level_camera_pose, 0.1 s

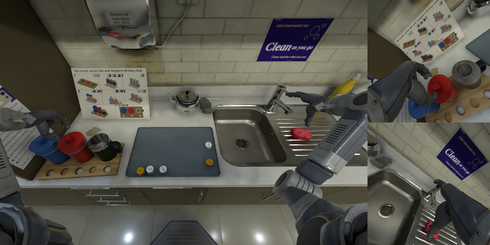R 484 428 428, 0 98 21, -1 -21 98, 96, tips -12 -11 117, 26 138 102, 4 140 113, -16 134 108, -36 121 88. L -489 440 334, 0 100 0, 0 0 -100, 46, tips 15 -16 124, 23 -77 126, 7 -78 125, -10 -41 65, -22 -39 60. Base. Head 0 49. Camera 651, 0 75 66, 100 0 0
R621607357500598521499479598096t500500500i500500500m500500500r500500500l500500500 L378610333500600500500500400046t500500500i500500500m500500500r500500500l500500500 B500500500 E500500

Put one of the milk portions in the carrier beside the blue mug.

Ri500501499m499500500r500499500 Li501500500r500501501l501500499
